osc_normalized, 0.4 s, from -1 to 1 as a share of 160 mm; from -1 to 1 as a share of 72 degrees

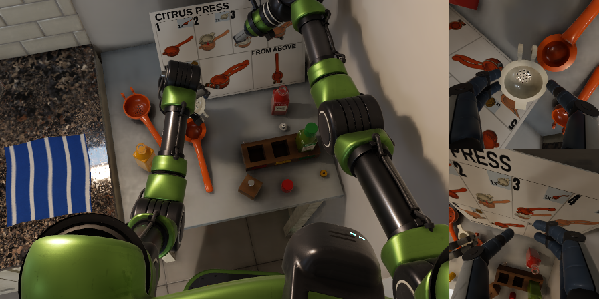R 761 34 244, 31 18 -93, 56 -83 2, 32, tips 0 -25 145, 12 24 147, -12 24 147. L 611 190 109, 37 -23 -90, -61 67 -42, 73, tips 0 45 145, 12 -44 147, -12 -45 147. Base. Camera 50 69 1347, 33 2 -94, 5 -100 0

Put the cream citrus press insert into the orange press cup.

[0.000, 0.000, 0.000, 0.000, 0.000, 0.000, 0.50, 0.000, 0.000, 0.000, 0.000, 0.000, 0.000, 0.000, 0.000, 0.000, -0.028, 0.252, 0.000, -0.109, 0.045, 0.519, 0.08, 0.000, 0.000, 0.000, 0.000, 0.000, 0.000, 0.000, 0.000, 0.000, 0.000, 0.000, 0.000]
